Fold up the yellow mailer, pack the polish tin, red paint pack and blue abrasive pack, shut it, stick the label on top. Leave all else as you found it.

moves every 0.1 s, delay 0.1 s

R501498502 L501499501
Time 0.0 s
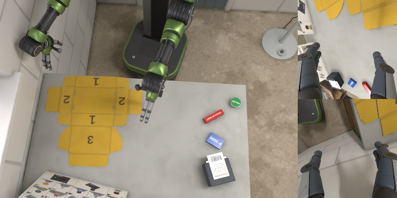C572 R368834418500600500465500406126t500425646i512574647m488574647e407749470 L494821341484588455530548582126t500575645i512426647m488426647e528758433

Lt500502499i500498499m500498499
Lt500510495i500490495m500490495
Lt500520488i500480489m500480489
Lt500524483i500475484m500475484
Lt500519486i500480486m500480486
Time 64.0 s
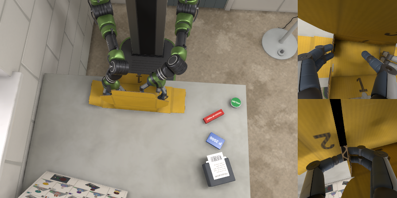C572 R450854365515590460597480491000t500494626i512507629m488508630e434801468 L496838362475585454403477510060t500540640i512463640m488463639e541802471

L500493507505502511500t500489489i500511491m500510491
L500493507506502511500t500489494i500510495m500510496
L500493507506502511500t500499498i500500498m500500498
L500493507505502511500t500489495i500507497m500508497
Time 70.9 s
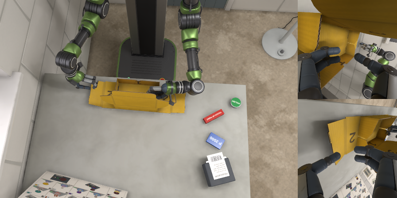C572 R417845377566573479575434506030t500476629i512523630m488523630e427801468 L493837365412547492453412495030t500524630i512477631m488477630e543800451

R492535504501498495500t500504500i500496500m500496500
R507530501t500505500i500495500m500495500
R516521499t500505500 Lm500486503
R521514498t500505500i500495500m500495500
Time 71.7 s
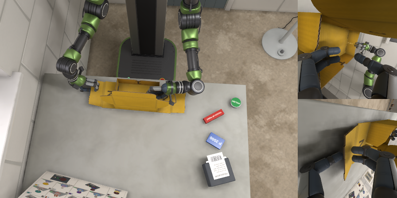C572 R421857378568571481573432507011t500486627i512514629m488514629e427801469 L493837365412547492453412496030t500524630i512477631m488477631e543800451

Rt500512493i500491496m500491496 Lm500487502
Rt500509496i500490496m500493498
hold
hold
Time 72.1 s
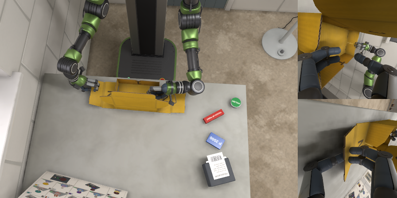C572 R422857378568571481573432506002t500491626i512513629m488508627e427801469 L493837365412547492453412496030t500524630i512478631m488476631e543800451

Rt500509495i500489495m500494498
Lm500488501
Lm500489501
hold
R503503500
R504498500
R506492499
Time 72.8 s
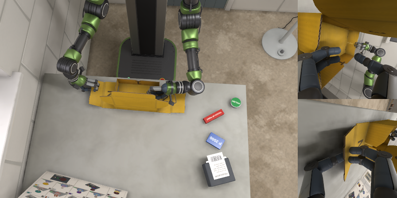C572 R422857378568570481572431506002t500491626i512512629m488508627e427801469 L493837365412547492453412496030t500524630i512478631m488477631e543800451

R509482499498499499500
R512474499497500502500 Lm500489502
R518468499496502514500t500507497i500489495m500492497
R524464498497506528500 Li500495501
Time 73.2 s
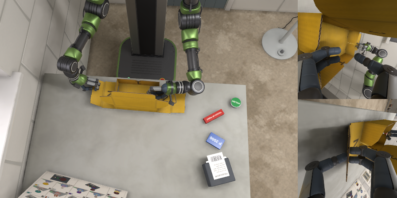C572 R424851377568570480573432508000t500493625i512510629m488507627e429802472 L494837365412547492453412496030t500524630i512478631m488477631e543800451

R533464498497509540500
R539465497496512545500t500508497i500490495m500492496
R546470496494511539500 Lm500490502
R549476495493509529500m500491493
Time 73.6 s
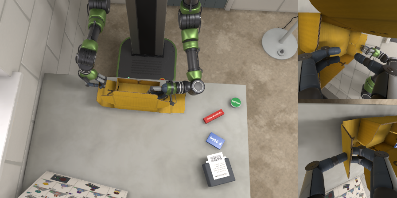C572 R434839377528592472596471500000t500493626i512508629m488507629e431802476 L494837365412547492453412496030t500524630i512478631m488476631e543800451

R548485495495505516500
R544493495497503507500t500507496i500493496m500491493
R540499496t500503499i500497499m500496498 Li500494501
R536503497t500499500i500501500m500499499
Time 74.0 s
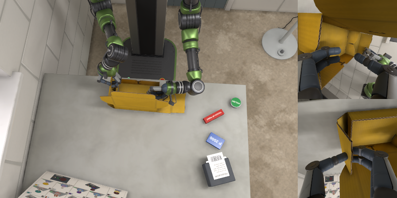C572 R449833375506594465599491495000t500493625i512508629m488510631e434801471 L494837365412547492453412496030t500524630i512478630m488477631e543800451

R529506498t500498501i500502500m500500499 Lm500491502
R521508498t500497501i500502499m500500498
R517509498t500496501i500503499m500501498
R516509498t500487503i500512500m500509497 Li500493502
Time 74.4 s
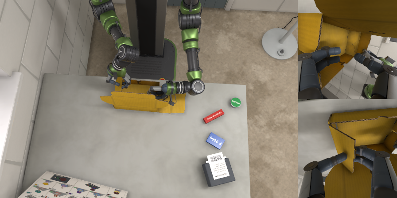C572 R458835374506594465599491495006t500489626i512511630m488514633e436801468 L494837365412547492453412496029t500524630i512478630m488477631e543800451

R516510498t500483503i500515500m500512496 Lm500491501
R515512498t500482504i500516500m500511496
R512513498t500486502i500506500m500505499 Li500493502
R508513499500499499500t500490503m500500501
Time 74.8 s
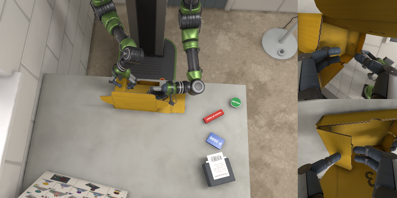C572 R463837374507593465599491495035t500473628i512526630m488525629e437801467 L494837365412547492453412496029t500524630i512478630m488477631e543800451

R498506500500499498500t500494502i500497500 Lm500491502
R487498501500498496500t500497502i500498501
R472490502500497491500t500499502 Li500493503
R459488503499495487500t500501501
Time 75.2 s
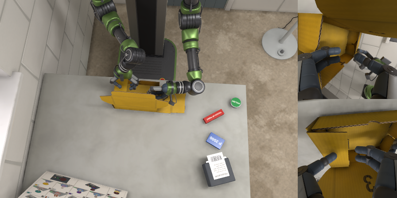C572 R463838374509593465599489496040t500468630i512524630m488524631e436801469 L494837365412547492453412496029t500524630i512478630m488477631e543800451

R448491505499494482500t500502501
R442497506498493480500t500503501 Li500493502
R441500506498493480500t500504500
R445499506498493482500t500504500
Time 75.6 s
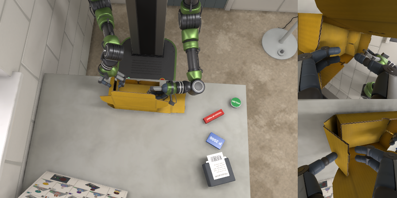C572 R446836376531589465595468503037t500470631i512524631m488524631e431802479 L494837365412547492453412496030t500524630i512477631m488477631e543800451

R458489504498494483500t500504499
R472478503498495485500t500503499 Lm500492501
R485479501499496489500
R494487501 Li500493501
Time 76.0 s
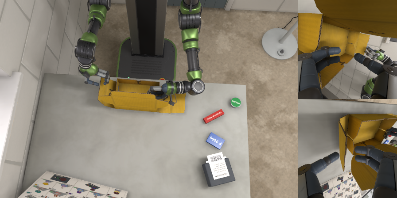C572 R433831378550579466586450511033t500474630i512524631m488524631e431802480 L494837365412547492453412496030t500524630i512477631m488477631e543800451

hold
hold
Li500493501m500492502
hold
hold
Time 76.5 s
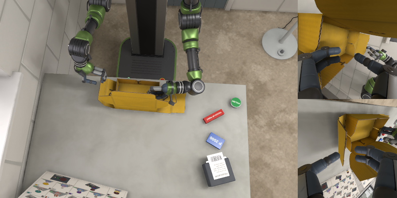C572 R432829378553578467584448512033t500474630i512524631m488524631e431802479 L494837365412547492453412496030t500524630i512477630m488477631e543800451

hold
hold
Li500493502
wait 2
R483508499506498490500t500499500i500501500m500501500
R468516499512496480500
R467525498513494474500
R482531498509494474500
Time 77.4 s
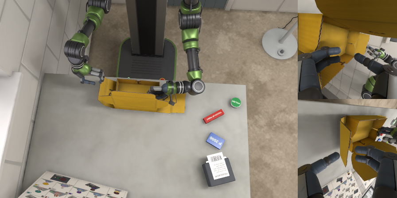C572 R426832378564572475576436510034t500474630i512525631m488525631e428802471 L494837365412547492453412497030t500524630i512477631m488477631e543800451

R501537498505495476500
R515537498503496479500t500496500i500504500m500504500
R527524497501498486500
R536508496500499493500
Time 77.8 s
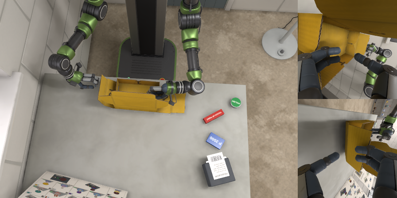C572 R426843378584552484554416509037t500472630i512526631m488527631e425801466 L494837365412547492453412496030t500524630i512477631m488477631e543800451

R540494496 Li500493502m500493501
R541488496
R543490496
R544494496
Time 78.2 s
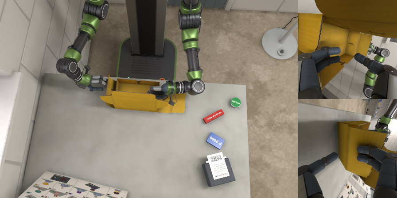C572 R440842376585550484551415509042t500470630i512528631m488529631e428801469 L494837365412547492453412496030t500524630i512477631m488477631e543800451

R537501496i500501500
R526506497500500501500
R517510498500501507500
R512512499500503516500t500501499i500501500
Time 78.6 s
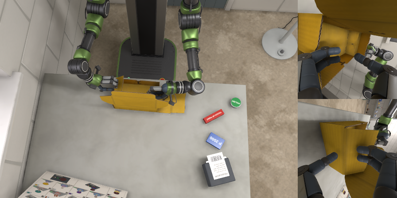C572 R451842375585550484552415509042t500470630i512528630m488529631e429802470 L494837365412547492453412496030t500524630i512477631m488477631e543800451

R510513499499505526500t500504498i500498500m500497499
R508513500498507532500t500505498i500497500
R506515503496507532500
R504518506495506528500t500502500i500496500
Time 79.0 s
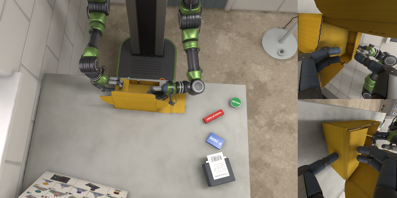C572 R454847375566572479575434506037t500473628i512528630m488527630e431802474 L494837365412547492453412496030t500524630i512477631m488477631e543800451

R502519505496505524500 Li500493503
R500518503499505521500i500496500m500499500
R499514500500505517500
R497511498501504513500t500502500i500496500m500498500
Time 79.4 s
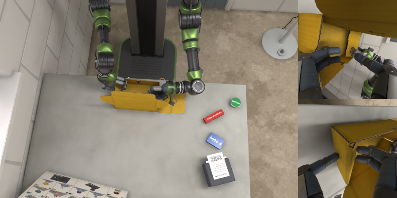C572 R454853376542587473590457503035t500474628i512527630m488526630e431802476 L494837365412547492453412496030t500524630i512477632m488478631e543800451

R496510498m500498500 Li500494501
R496509499t500504499i500496499m500497499 Lm500492502
R496508500500499499500t500504499i500495499m500497499
R496507500500499497500t500504498i500495499m500496499 Li500494501
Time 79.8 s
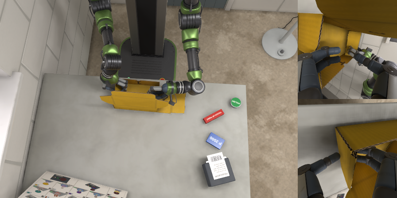C572 R453856376534590472594465501030t500477628i512525629m488524629e432802475 L494837365412547492453412496029t500524630i512477631m488478631e543800451

R497504500500499497500t500504499i500495500m500496500
Rt500504499i500494499 Li500494501
R499502500t500504499i500493499m500496499 Lm500491502
Rt500504499i500492499m500495499 Li500494501
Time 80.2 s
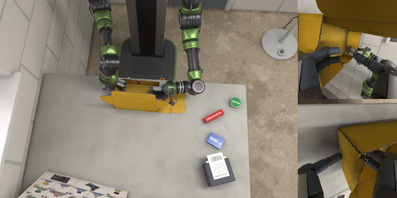C572 R452857376536589473593463502024t500481626i512523629m488522629e432802476 L494837365412547492453412496029t500524630i512477631m488478631e543800451

R499500499t500504499m500494499 L499500499500500500500
Rt500505498i500492498m500494498
Rt500505498i500491498m500493498
R500500500t500506498 L499501501i500497500
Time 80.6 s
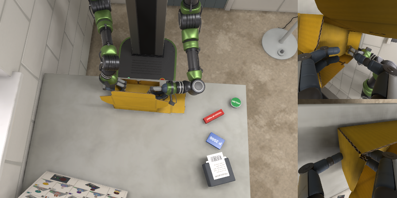C572 R452857376536589473593463501021t500482626i512521630m488519629e432802476 L494837365413549492451413496034t500524630i512474632m488473632e543800452

Rt500507497i500491497m500493498 Li500498500m500498500
Rt500508497i500491497 Li500499500m500499500
Rt500509496m500493497 Lm500500499
Ri500491497m500492497 Li500501500m500501500
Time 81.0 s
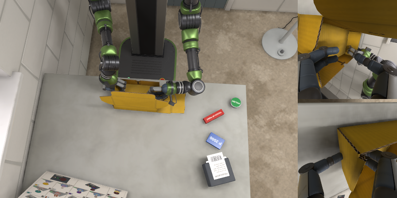C572 R452857376536589473593463501018t500483627i512519630m488518630e432802476 L494837364413548492452412496034t500524630i512474631m488472632e543800452

Rt500510495i500490496 Lm500502500
Rm500492497 Lm500502500
R499501501500500499500t500510495i500490496 L499504502500501503500i500501500m500502500
R498501501499499497500 L498508504500501506500
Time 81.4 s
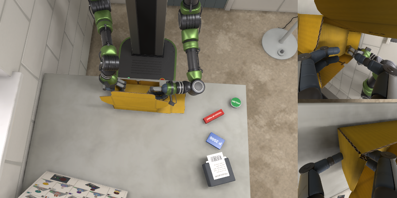C572 R452857376536589473593463502017t500484626i512518630m488517630e432802476 L494837365413548492452412496031t500524630i512476631m488475631e543800451

R497501501499499496500 L497510505500501507500m500501500
R497501501i500490496m500491496 L497510505m500499500
R497502501500500499500t500511495i500488495m500490495 Li500495501
R497502500500501503500t500511494i500487494m500488494 L498509504i500492502m500493501
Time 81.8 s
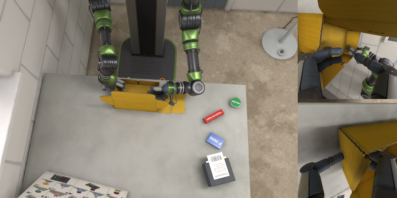C572 R452857376540588472591460503015t500485626i512518630m488517630e431802477 L494838365411544492456410497024t500524630i512483629m488483629e543800450

R497503500501502507500t500512494i500486493m500488494 Li500490503m500491502
R498502500501503511500i500486493m500487493 Li500489503m500489502
R499502500501503511500t500511494i500486494m500487494 Li500488503m500488503
Rt500511494m500487494 Li500487504m500487503
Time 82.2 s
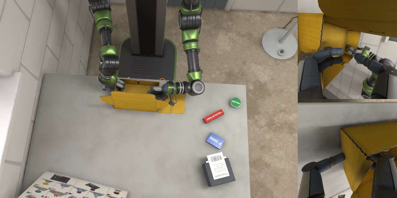C572 R451858376531591472595468500009t500489625i512515629m488514629e432802475 L494838365411545492455411498024t500524630i512483629m488483629e543800450

Li500486504m500486503
Rt500512493i500488495 Li500486504m500486503
Li500486503m500485503
hold
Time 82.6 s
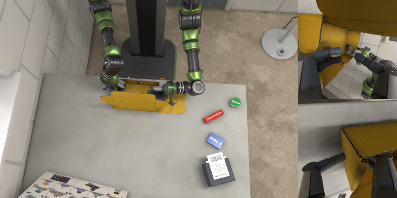C572 R451858376527592472596472499007t500489625i512514629m488513629e432802475 L494837365411545492455411498027t500524630i512479630m488480630e543800450

Li500487503m500486503
R499501500
L497511504501500505500
Lt500501500i500488502m500487502
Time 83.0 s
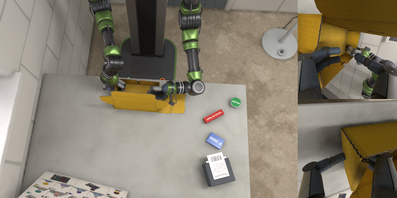C572 R451858376527592472596472499007t500489625i512514629m488513629e432802475 L494837365411546492454411498030t500524630i512477631m488477631e543800450

L496504510491502500500t500509500i500478501m500477501
L495494520475504493500t500514509i500469508m500468508
L494485529460506486500i500470509m500467509
L495477535452507483500t500510508i500489507m500472507
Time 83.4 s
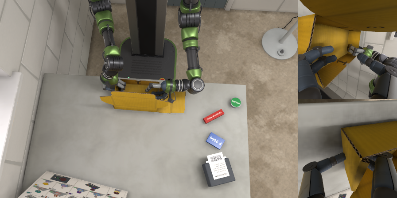C572 R450858375527592472596472499006t500489625i512512628m488513629e432802475 L493836369416552485446418519067t500536636i512451638m488453638e542801458

L495469534449507481500t500505504i500506504m500488504
L496467534449507479500i500513501m500510502
L496468533450508478500m500517501
L497468532450510478500i500506500m500516500
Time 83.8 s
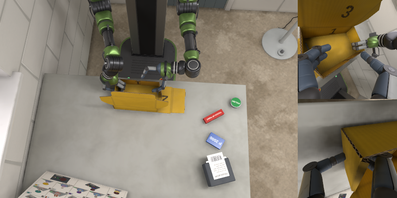C572 R450858376527592472596472499006t500489625i512512629m488512628e432802475 L492825380427555458433460563070t500541640i512457641m488451642e541802478

Rt500509496i500491496m500491496 L495469531452513477500
L491470529453516477500m500504500
Rt500511494i500489495m500490495 L483476522455521477500
Rt500513492i500488494m500488494 L472485512457526478500
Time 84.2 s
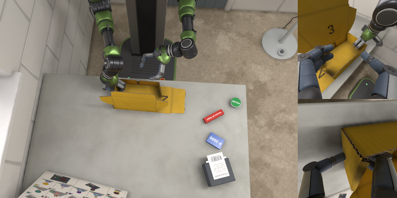C572 R450858376527592472596472499006t500489626i512513629m488512629e432802475 L489815389432545442444519580065t500541640i512460641m488459641e543799492

L463492503459531478500
L457497498461533478500
L457502492463534477500
L461509486464535476500
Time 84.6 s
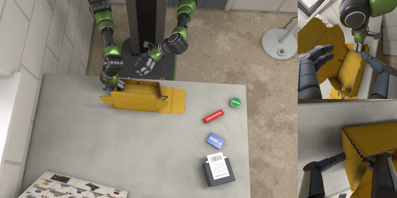C572 R450858376527592472596472499005t500490626i512512629m488512629e432802475 L475813389422538449485567573064t500541640i512460641m488460641e545801485

L469519476467535474500
L478529467470536471500
L484535461475537468500
L487537458480538466500
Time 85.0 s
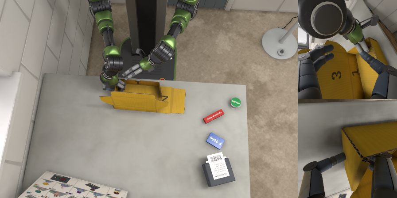C572 R450858376527592472596472499005t500490626i512512629m488512629e432802475 L466822379418548468536585539064t500541640i512460641m488460641e539802466

L487537459484537465500
L486537462487535467500
L484537471489529473500
L481536481493521481500
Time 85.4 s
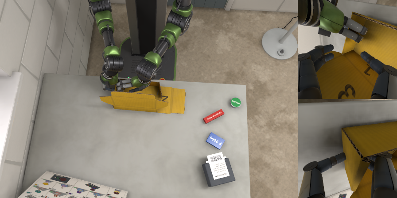C572 R450858376527592472596472499005t500490626i512512629m488512629e432802475 L462836366433574490574567501064t500541640i512460641m488460641e527798446

L484531491495512489500
L490523496
L498517500499501498500
L503514500
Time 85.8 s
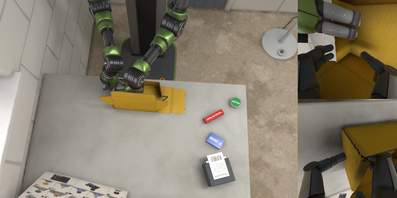C572 R450858376527592472596472499005t500490626i512512629m488512629e432802475 L457845363440580494580559490064t500541640i512460641m488460641e523796442

L505513501
L506514501
R501501501500501502500 L505517501i500504500
R501501501501502505500 L503519501i500507501m500504500
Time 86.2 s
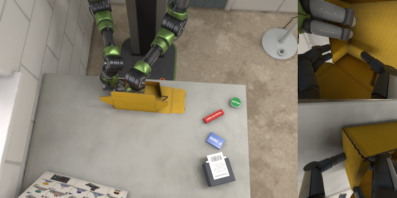C572 R450858376526592472596472499003t500490625i512511628m488511629e432802475 L459848363439579494579561490071t500541640i512452640m488454641e524796442

R501502501501503507500 L502519502i500511501m500507500
R501502500501503508500 L501520502i500515501m500511501
R501502500501503509500 Li500519501m500514501
R501502500501502510500t500512493i500490495 Li500522501m500516502
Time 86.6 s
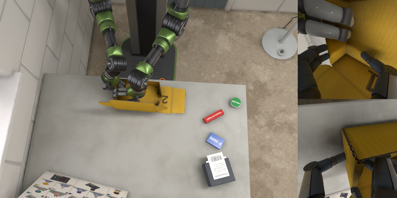C572 R450858376517595472598481496003t500490625i512511628m488511628e433802472 L459849363436577493577563489076t500541640i512447640m488450639e525796442

R501502501501502508500t500506497i500495498m500495498 L501517503i500525501m500518502
Rt500500499i500500501m500500501 Li500528500m500520502
Rt500499499i500501500m500501500 Li500530500m500522502
Rt500500499 Li500532499m500524501
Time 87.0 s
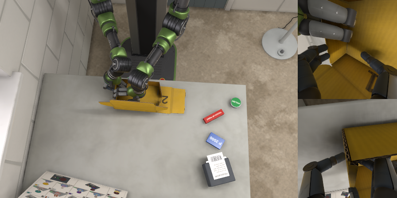C572 R450858376510596473599488494006t500488626i512511629m488511629e434802471 L459849363436576493576564489075t500541640i512448640m488450641e525796442

Li500533498m500526500
Li500534498m500527500
L501518503i500535497m500527499
Rt500502500 Li500536497m500527498
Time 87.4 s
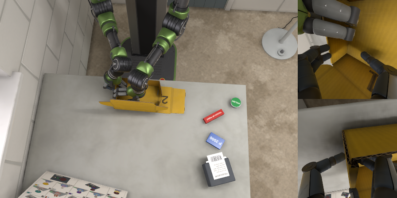C572 R450859376510596473599488494007t500488626i512512629m488512629e434802471 L458849363435576493576564489070t500541640i512453641m488454642e525796442

Li500536496m500527497
Li500536495m500527497
Rt500502499m500499499 Li500537495m500527497
Rt500501499 Li500537494m500528496
Rt500498499i500503499m500503499 Li500538494
Rt500497499 Lm500528495
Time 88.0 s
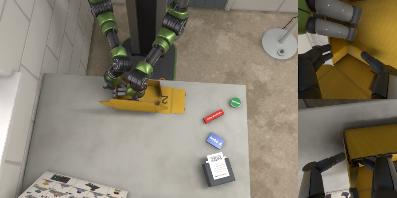C572 R450859376510596473599488494007t500489626i512512629m488512629e434802471 L458848363435576493576564489068t500541640i512455641m488457642e524796442

Ri500503500m500503500 Lm500528495
Rt500498500 Li500538493m500528495
R500498497499499497500t500497502i500502501m500502501
R500493496498497492500t500496504i500502502m500502502 Lm500528494
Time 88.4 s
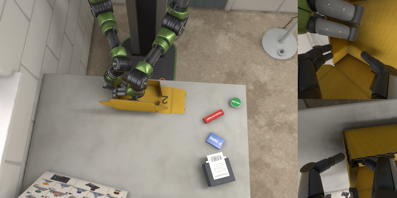C572 R450858377510596473599488494013t500486625i512515628m488515628e433802471 L458848363435576493576564489067t500541640i512456641m488458642e524796442

R499488496496496487500i500502502 Lm500529494
R499486496495495485500t500497502 Li500538492
R500485497496496487500m500501501 Lm500529494
R500483497497497491500
